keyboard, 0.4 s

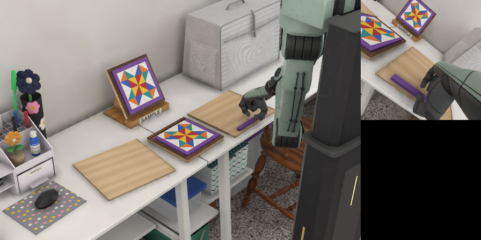R 313 1251 2054, 0 100 0, -74 0 68, 8, tips 22 37 128, 24 76 131, 8 53 90, -13 49 80. Base. Camera 1283, 0 53 85, 100 -1 0

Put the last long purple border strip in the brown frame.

> a1 f10 x1
